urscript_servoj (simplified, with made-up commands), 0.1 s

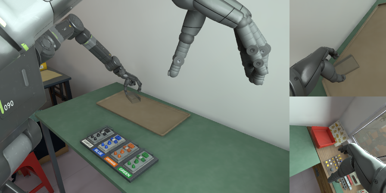R joints 115 30 -77 71 -103 92 -141, 580 -179 536, 0 -1 -100, 100 0 0, 96, tips 15 -12 123, 21 106 124, 4 106 125, -13 107 122, -28 104 102. L joints 30 98 -86 76 0 3 118, 252 732 57, 1 1 -100, -84 -54 -1, 68, tips 15 -5 124, 24 -88 126, 6 -88 125, -10 -41 66, -22 -39 60. Torso joints 315. Base. Camera 529 -522 661, -14 88 -45, 99 14 -3
right: servoj([2.0116, 0.5301, -1.3445, 1.2419, -1.7929, 1.6127, -2.4605])
right: rq_move(0)
right: set_thumb([0.015, -0.012, 0.123])
right: set_index([0.021, 0.106, 0.124])
right: set_middle([0.004, 0.106, 0.125])
right: set_ring([-0.013, 0.107, 0.122])
right: set_little([-0.028, 0.104, 0.102])
left: servoj([0.5216, 1.7161, -1.4944, 1.3211, -0.0065, 0.0550, 2.0610])
left: rq_move(74)
left: set_thumb([0.015, -0.005, 0.124])
left: set_index([0.024, -0.088, 0.126])
left: set_middle([0.006, -0.088, 0.125])
left: set_ring([-0.010, -0.041, 0.066])
left: set_little([-0.022, -0.039, 0.060])
set_torso([0.315])
set_base([0.000, 0.000, 0.0000])

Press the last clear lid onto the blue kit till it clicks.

left: servoj([0.5489, 1.7100, -1.5194, 1.3186, -0.0019, 0.0485, 2.0492])
left: rq_move(75)
left: set_little([-0.021, -0.039, 0.059])
set_base([0.000, 0.000, -0.0002])
